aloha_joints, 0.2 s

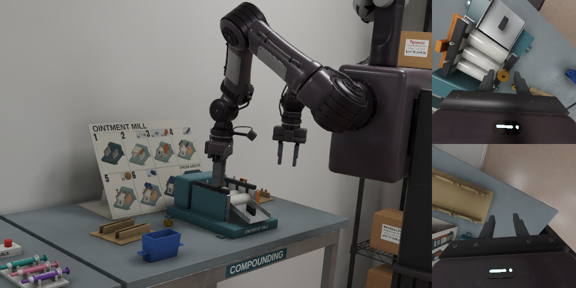R joints 125 62 -132 104 -76 12 18, 460 -359 152, 0 0 -100, -95 -32 0, 40. L joints 125 5 -136 98 -44 30 -163, 486 41 142, 0 0 -100, -30 95 0, 44. Torso joints 803. Base. Camera -427 1528 549, 52 -84 -17, -84 -54 8
[2.189, 0.094, -2.381, 1.703, -0.768, 0.516, -2.840, 0.40, 2.174, 1.090, -2.305, 1.810, -1.322, 0.211, 0.321, 0.36, 0.803, 0.000, 0.000, 0.000]

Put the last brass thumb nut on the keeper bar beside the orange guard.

[2.218, 0.117, -2.352, 1.701, -0.813, 0.549, -2.754, 0.40, 2.175, 1.091, -2.304, 1.812, -1.322, 0.210, 0.322, 0.36, 0.803, 0.000, 0.000, 0.000]
